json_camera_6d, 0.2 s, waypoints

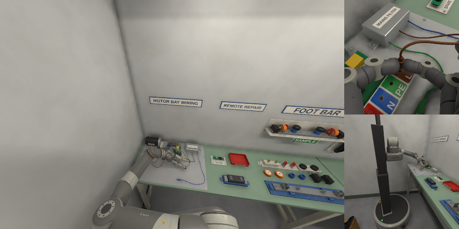R 71 330 961, 79 21 57, 38 57 -73, 4, tips 0 -15 159, 30 93 177, 0 12 162, -30 105 172. Base. Camera 1741, 0 -80 -60
{"arm": {"position": [0.071, 0.330, 0.961], "rotation": [0.479, -0.798, -0.367, 0.381, 0.565, -0.731], "gripper": 0.004, "thumb": [0.000, -0.015, 0.159], "index": [0.030, 0.093, 0.177], "middle": [0.000, 0.012, 0.162], "ring": [-0.030, 0.105, 0.172]}, "base": [0.000, 0.000, 0.000]}

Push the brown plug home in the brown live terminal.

{"arm": {"position": [0.069, 0.334, 0.965], "rotation": [0.471, -0.804, -0.363, 0.382, 0.556, -0.738], "gripper": 0.000, "thumb": [0.000, -0.004, 0.151], "index": [0.030, 0.093, 0.177], "middle": [0.000, -0.008, 0.150], "ring": [-0.030, 0.107, 0.171]}, "base": [0.000, 0.000, 0.000]}
